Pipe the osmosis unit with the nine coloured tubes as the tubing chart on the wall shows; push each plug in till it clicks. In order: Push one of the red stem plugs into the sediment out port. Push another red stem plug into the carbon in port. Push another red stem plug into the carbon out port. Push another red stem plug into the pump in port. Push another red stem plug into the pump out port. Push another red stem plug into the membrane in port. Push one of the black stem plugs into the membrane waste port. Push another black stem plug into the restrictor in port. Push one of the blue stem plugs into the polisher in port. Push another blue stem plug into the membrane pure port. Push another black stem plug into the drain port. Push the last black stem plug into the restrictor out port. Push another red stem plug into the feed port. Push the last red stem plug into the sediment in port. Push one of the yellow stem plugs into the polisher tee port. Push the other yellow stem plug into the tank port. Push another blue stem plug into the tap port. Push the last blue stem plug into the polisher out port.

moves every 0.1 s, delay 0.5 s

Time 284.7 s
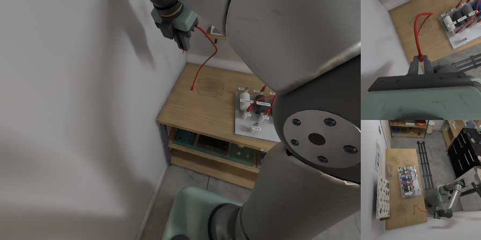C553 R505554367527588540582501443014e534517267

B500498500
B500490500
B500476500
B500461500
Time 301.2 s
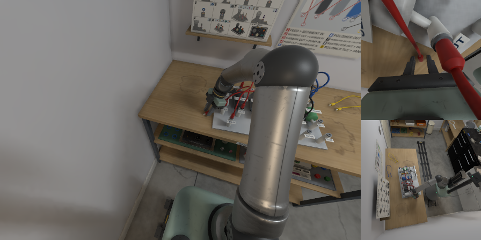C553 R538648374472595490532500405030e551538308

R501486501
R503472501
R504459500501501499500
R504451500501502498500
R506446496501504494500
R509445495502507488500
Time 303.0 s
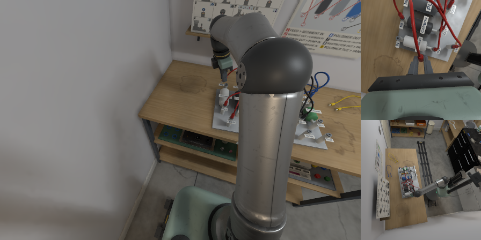C553 R555604392534594504514500401013e536532301

R505526507500499496500
R502521503500500498500
R500512501
hold
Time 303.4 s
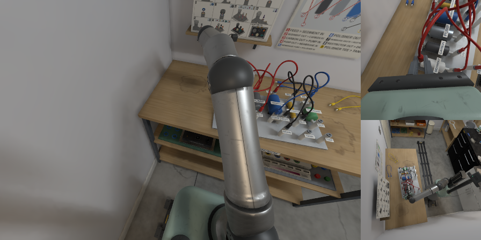C553 R567608411565575509513500401013e529549317

hold
hold
R500501500
R500503500
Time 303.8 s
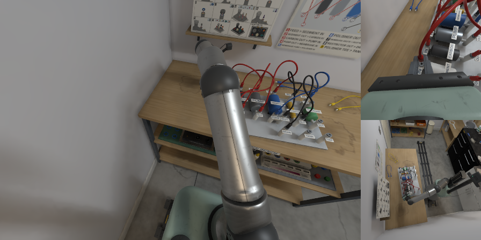C553 R570618416572569510514500401013e526556322

R500505500
R500505500
R500505500
R500505500
R500505500
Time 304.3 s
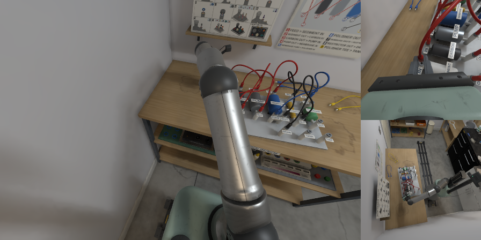C553 R570620416572569510514500401013e526557322

R500504500501500500500
R500505500
R500505500
R500505500
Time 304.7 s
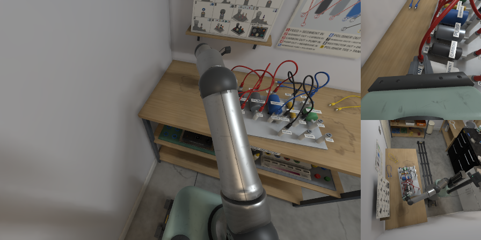C553 R570622416572569510514500401013e526558323

R500504500
R500505500
R500506500
R500505500
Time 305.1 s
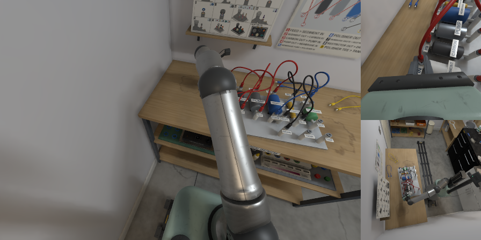C553 R570624416572569510514501401013e526558323

R500505500
R500507500
R500508500
R500508500
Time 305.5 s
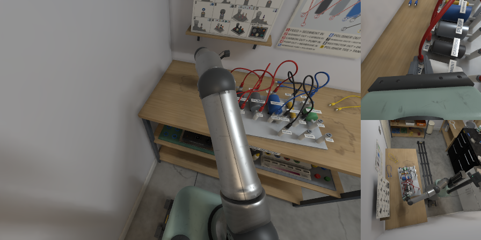C553 R570626416572569510514501401013e525559323

R500508500
R500510501
R500512501
R500513501
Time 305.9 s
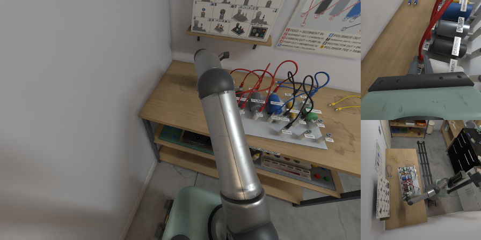C553 R570628416572569511514501401013e525560324

R500511500
R500513500
hold
hold
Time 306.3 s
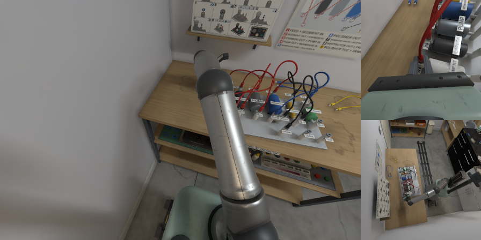C553 R570629416573568511514501401013e524560324

R500511500
R500508500
R500506500
R500504500
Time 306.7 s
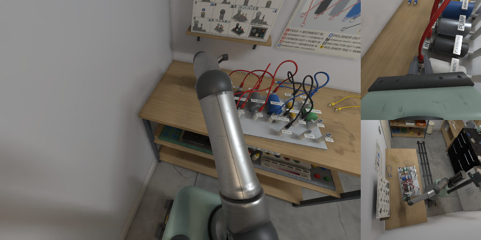C553 R570630416573568511514501401013e524561325

hold
hold
R500500500500500500500
hold
hold
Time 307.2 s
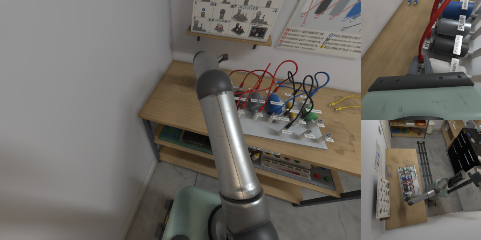C553 R570630416573568511514501401013e524561324

hold
R500500500500500500514
hold
hold
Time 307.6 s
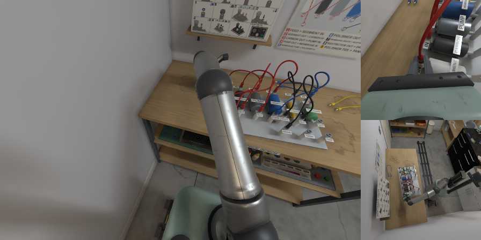C553 R570630416572568511514501401013e524561324

hold
R499500500500500500509
R492493499500500501500
R484485498
R475475497
R470467496499499500500
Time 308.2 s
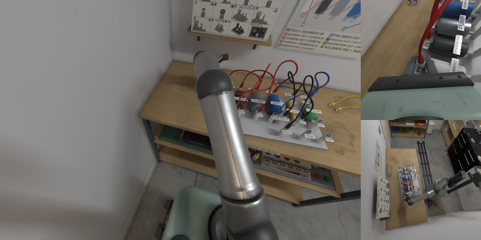C553 R569630416572568511514501401027e524561324

R478457496499494501500
R494451496500489503500
R513452498499484504500
R526455500498480504500
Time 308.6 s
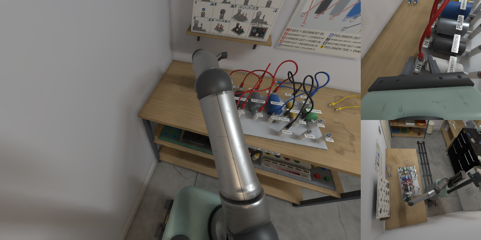C553 R566626415572569511514501401036e523559323

R535461502498479505500
R537465503498480506500
R535472504497483506500
R532478505496486506500
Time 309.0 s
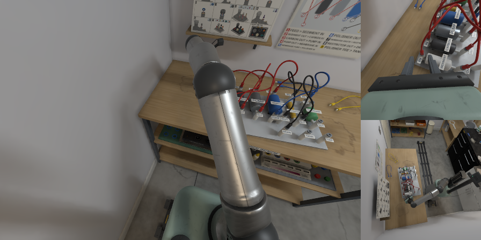C553 R558609414569570517523501403036e522549315

R527484505496489505500
R523489505497491504500
R513494503498495503500
R505498501
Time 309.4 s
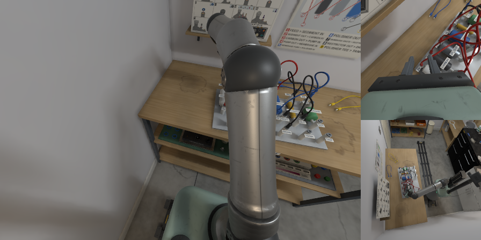C553 R571591414556576534551501414036e535536305

hold
hold
hold
hold
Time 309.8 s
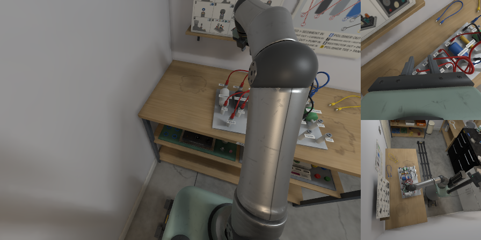C553 R583583416543582538566501425036e547534304

B500499500
B500494500
B500488500
B500480500
B501473500
B501467500
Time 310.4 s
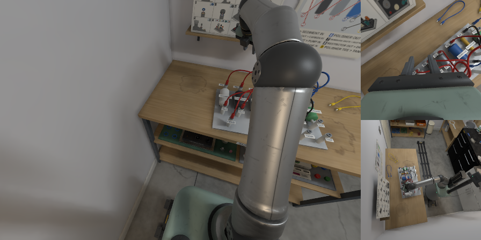C553 R585582417542582538566501425036e548535305

B500461500
B500456500
B501450500
B501445499
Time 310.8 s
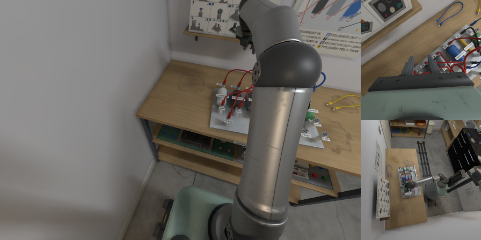C553 R585582417542582538566501425036e548535304

B500441499
B500438500
B501435500
B501432500
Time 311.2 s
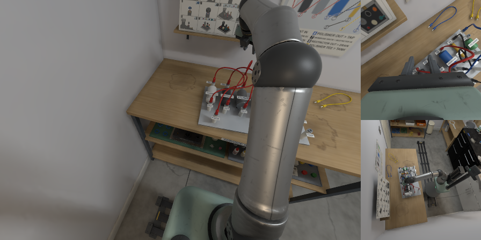C553 R585582417542582538566501425036e548535304

B501430500
B501429500
B501429500
B501429500
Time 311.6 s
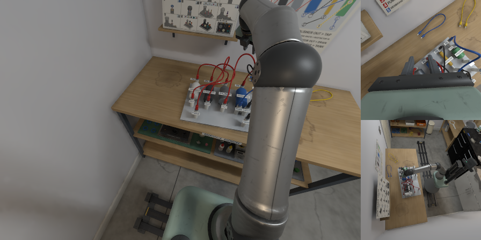C553 R585582417542582538566501425036e548535304

B501429499
B501431499
B500434500
B501437500
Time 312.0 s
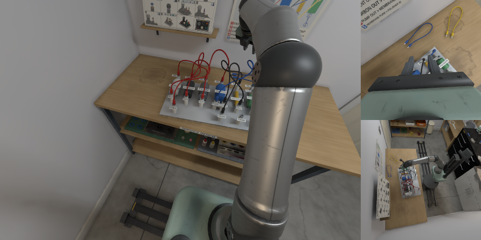C554 R585583417542582538566501425036e548535304

B501440500
B500443500
B501448500
B501454500
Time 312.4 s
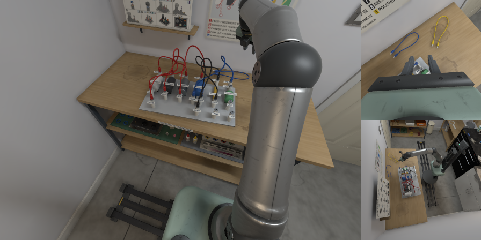C553 R584582417542582538566501425036e548535304

B500459500
B500465500
B501471500
B501478500
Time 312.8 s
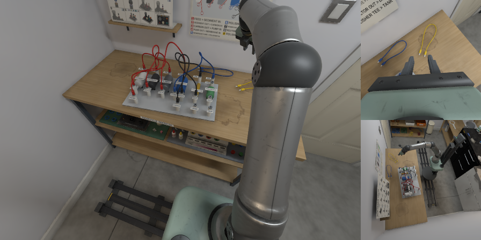C553 R585582417542582538566501425036e548535305

B500485500
B500492500
hold
hold
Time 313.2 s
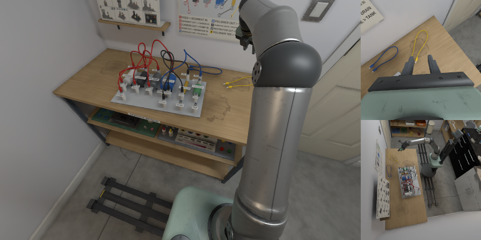C553 R584582417542582538566501425036e548535305

hold
hold
R506511503500495500500
R512523507499490500500
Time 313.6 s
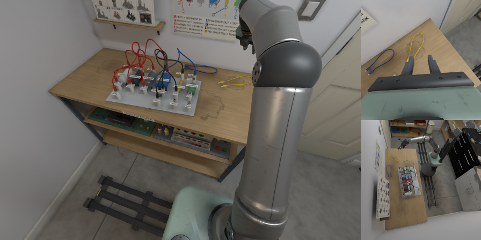C553 R584582417542582538566501425036e548535305

R520534511500489500500
R523540514501489499500
R528543516502490499500
R529546517502492499500
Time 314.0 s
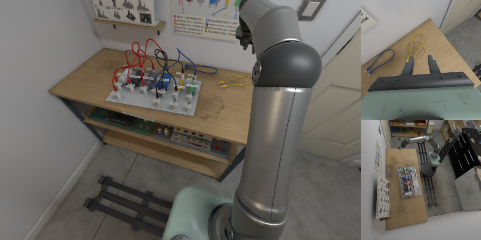C553 R585582417542582538566501425036e548535304

R530546517503493498500
R529546517503493498500
R530545517503494498500
R529545518503495498500
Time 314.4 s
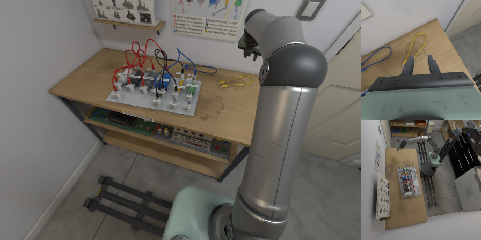C553 R592596421536582544577500436036e554537307

R525542519503495499500
R523537518502496499500
R519531516502497499500
R514526515
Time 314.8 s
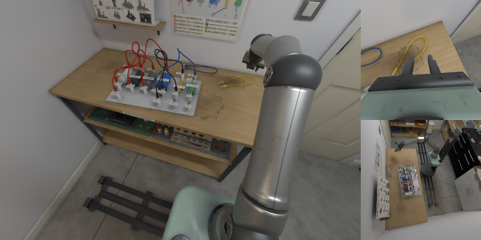C553 R605616429533580551584500446036e563546314

R510521512
R506515510
R503507506
R501502502
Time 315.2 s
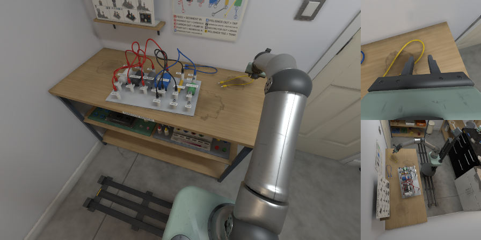C553 R617635437530577555588500452036e572560322

hold
R500500500500499500500
hold
hold
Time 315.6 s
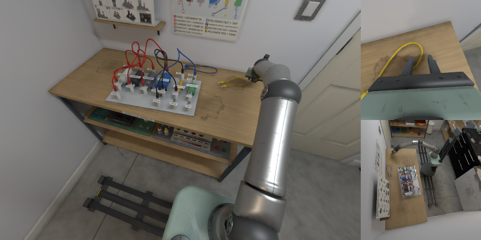C553 R621644442530577557588500453036e576572327

hold
R501502501
R502504502
R502505503
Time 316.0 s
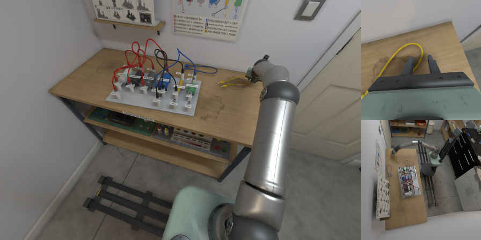C553 R622645443530577557589500454036e577573327

R501504503
R501504503
R502505503
R502505503
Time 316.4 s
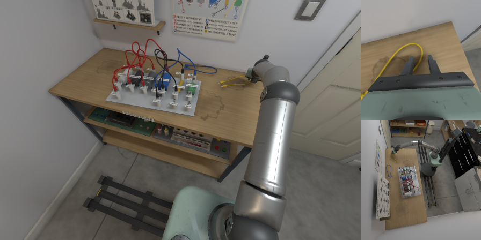C553 R622645443529577557589500454036e577573327

R502504503
R501504503
R502505503
hold
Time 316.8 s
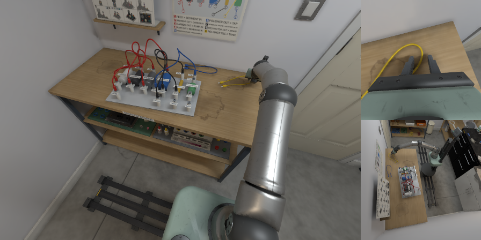C553 R623647444529577557589500454036e578576328

hold
hold
R500500500500501499464
hold
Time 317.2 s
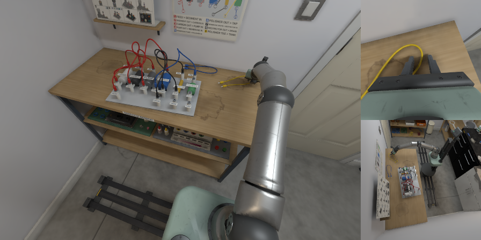C553 R623649446529577557589500454036e578579329

R499500500500500500500
R500500500
hold
hold
